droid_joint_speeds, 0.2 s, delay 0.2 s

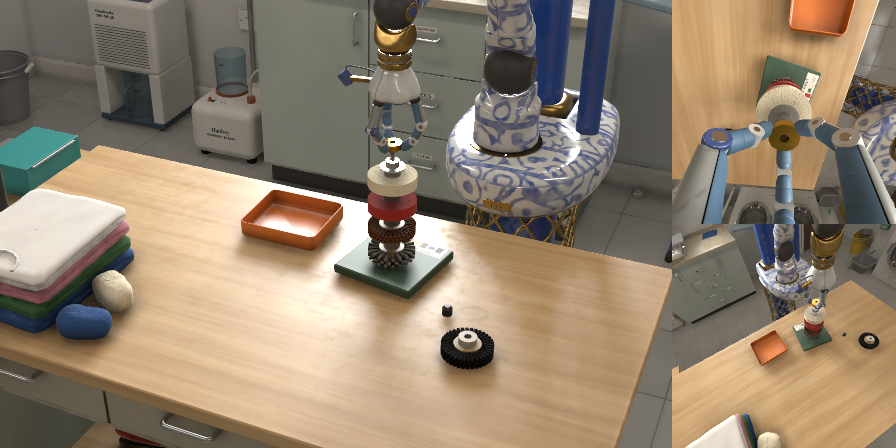R joints 1 13 -14 96 3 72 -172, 478 -94 276, 0 0 -100, -92 40 0, 28, tips 0 -22 146, 20 10 146, -18 10 145. Torso joints 574. Base. Camera 2023 522 1105, -77 -37 -52, -42 91 -2

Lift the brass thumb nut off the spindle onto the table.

[-0.20, -0.07, 0.11, -0.15, -0.04, 0.21, 0.38, 0.91, 0.000, 0.000, 0.000, 0.005, 0.008, 0.006, -0.011, 0.003, 0.010, 0.000, 0.000, 0.000, 0.00]
